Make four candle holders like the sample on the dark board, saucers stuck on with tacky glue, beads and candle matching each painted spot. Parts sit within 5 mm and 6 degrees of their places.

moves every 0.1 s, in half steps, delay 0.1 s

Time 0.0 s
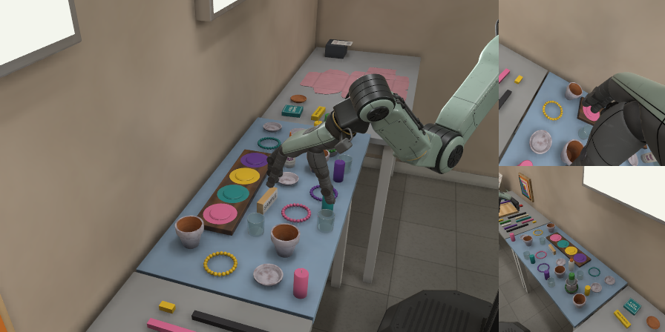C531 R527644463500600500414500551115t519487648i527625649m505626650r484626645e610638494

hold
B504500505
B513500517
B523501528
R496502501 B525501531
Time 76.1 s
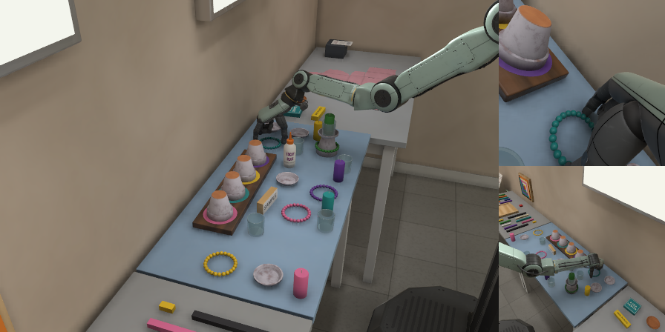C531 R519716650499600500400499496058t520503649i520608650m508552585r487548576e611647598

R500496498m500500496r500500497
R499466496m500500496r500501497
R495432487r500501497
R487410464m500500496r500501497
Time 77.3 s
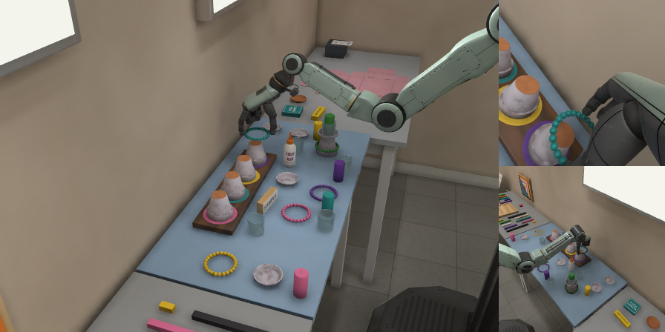C531 R504687608499600500400499496058t520503649i520608650m508554575r487551567e607656575

R456500382
R457500380
R457500380
R457500386
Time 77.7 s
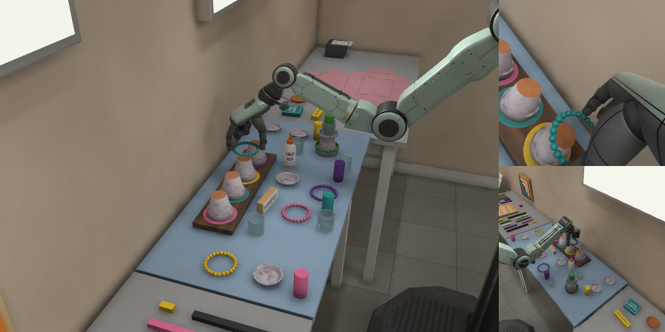C531 R494687581499600500400499496058t520503649i520608650m508554575r487551567e603656563

R463504398
R474516423
R484524451
R493516478
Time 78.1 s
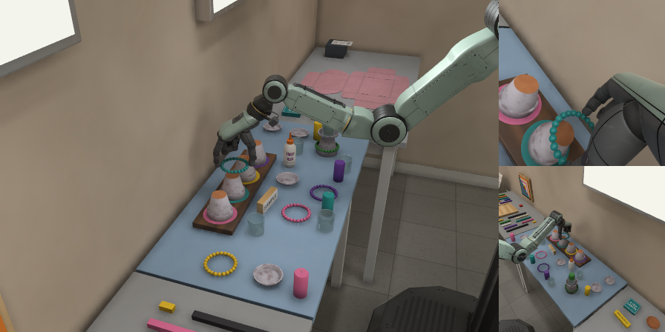C531 R487689561500600500400500496058t520503649i520608650m508554575r487551567e600654556

hold
hold
hold
R500504500
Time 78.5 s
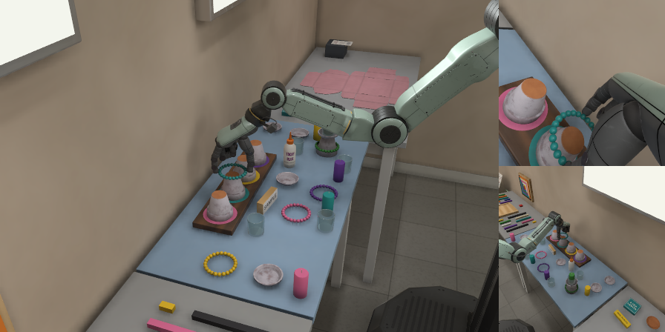C531 R487690559499600500400499496058t520503649i520608650m508554575r487551567e600655555

R500520500
R500538502
R500548502
R500548500
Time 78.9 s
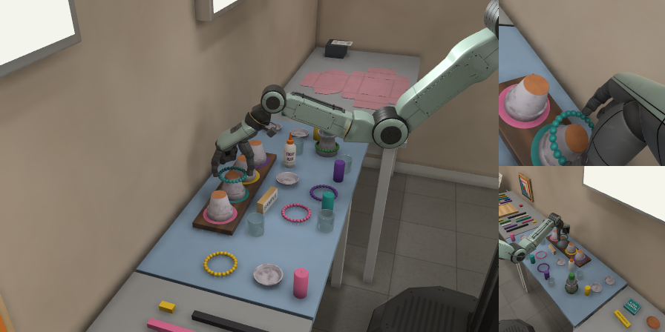C531 R486696559499600500400499495058t520503649i520608650m508554575r487551567e601655555

R500538500
R500526500
hold
R502504500
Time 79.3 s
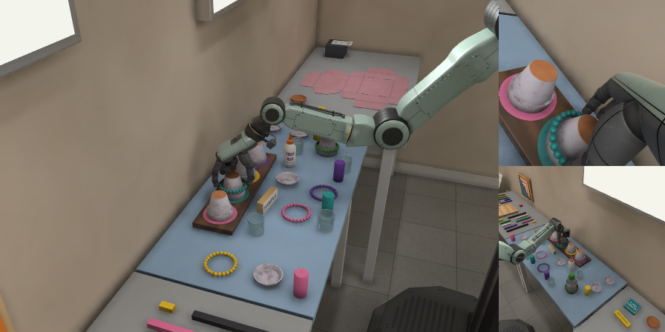C531 R486703559499600500400499496058t520503649i520608650m508554575r487551567e602656555

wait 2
Rt501505500i500495500
Rt500501500i500499500
Rt500499500i500501500
hold
Rt500499500i500501500
Rt500499500i500501500
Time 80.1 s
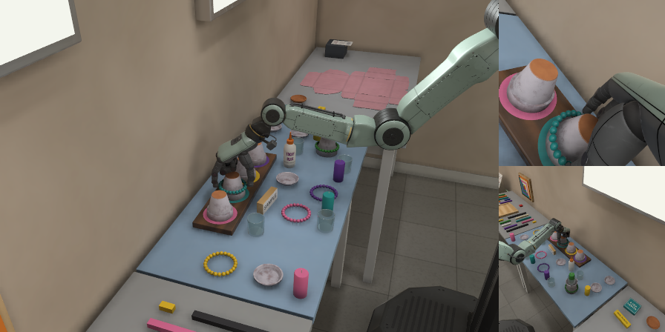C531 R486704559499600500400499496061t520501649i520609650m508554575r487551567e602656555

Rt500495500i500505500m500500501r500500501
Ri500506500m500500503r500498506
Rt500496500i500505500m500498511r500497508
Rm500499509r500497508
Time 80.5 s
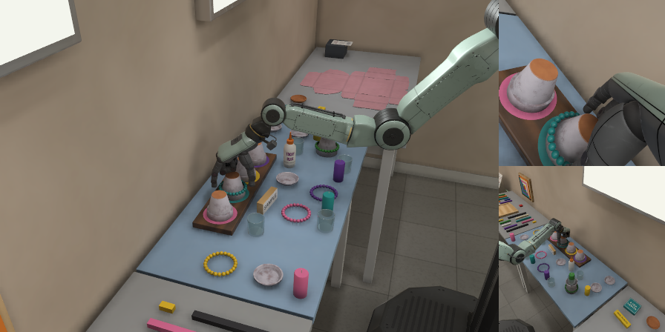C531 R486703559499600500400498496069t520496649i520616650m508553581r487549574e602656555

R500488498500498498500i500501500m499499513r500499507
R504462499500496498500m499502511
R518436492500492500500m499500507
R545426481500488500500m500500501r500500501
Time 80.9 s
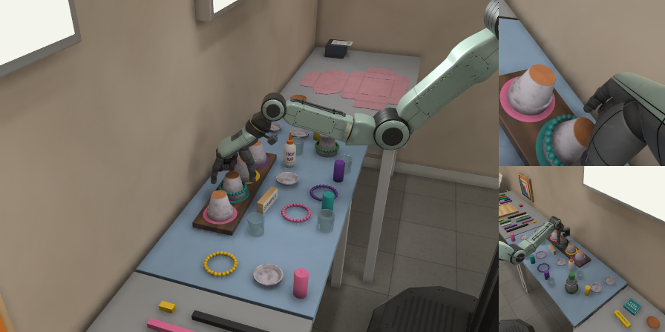C531 R488696558499600500400499492070t520496649i519616650m507553593r487548579e602657555

R572434469498486500500m500499497r500500501
R592460461498482498500
R604486455500480498500
R608504454500480498500
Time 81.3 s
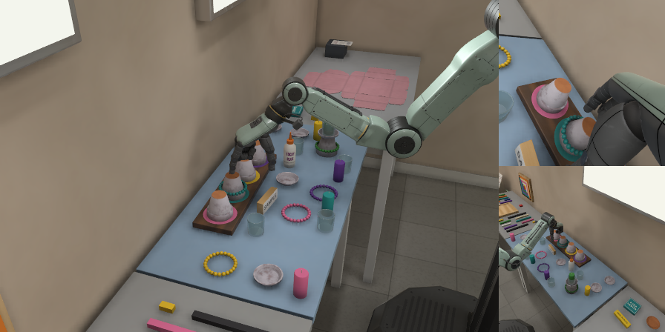C531 R507686551498600500402498480069t520496649i519617650m508552590r487548580e615665553

R606522454498480498500
R600542456498480498500
R586562463499480496500
R565580473499482496500
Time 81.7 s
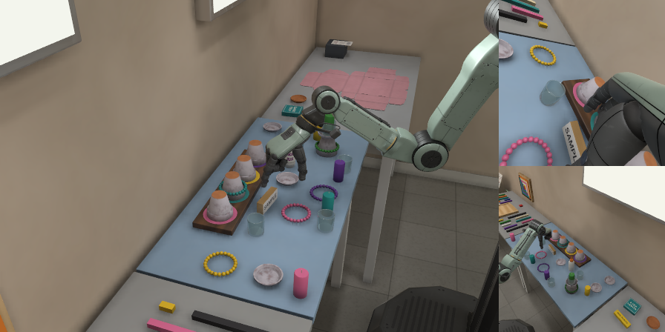C531 R529694541498600500406498465069t520496649i519617650m508552590r487548580e634674550

R543586483498486498500
R523576491500490500500
R509552496500494500500
R502524498
